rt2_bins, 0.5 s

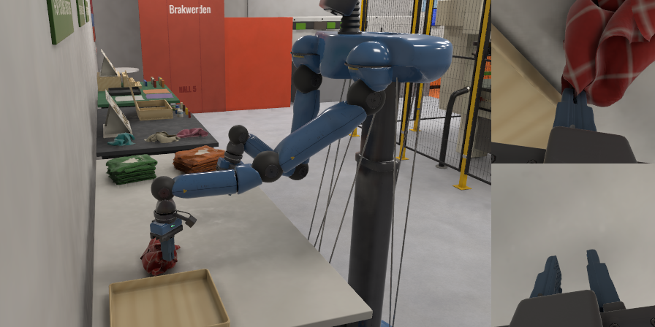R 437 -153 153, 26 0 -97, 97 0 26, 32. L 695 154 82, -1 0 -100, -76 -65 0, 2. Base. Camera 830 1440 800, -27 -91 -31, -96 29 0

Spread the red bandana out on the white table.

0 128 128 157 128 128 128 168 129 128 156 128 128 128 251 128 128 128
